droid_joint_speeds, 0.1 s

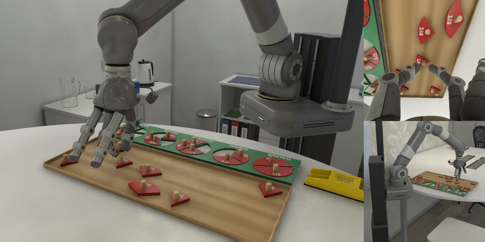R joints -22 30 -5 93 -12 63 -52, 621 188 60, 4 4 -100, 66 75 6, 20, tips 0 -23 176, 30 125 157, 0 21 178, -30 125 157. Torso joints 920. Base. Camera 666 904 393, -26 -90 -35, -96 27 1

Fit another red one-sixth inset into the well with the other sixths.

[0.01, 0.06, 0.01, 0.02, 0.04, -0.10, 0.02, 0.87, 0.000, 0.000, 0.000, 0.000, 0.000, 0.000, 0.000, 0.000, 0.000, 0.000, 0.000, 0.000, 0.000, 0.000, 0.000, 0.00]
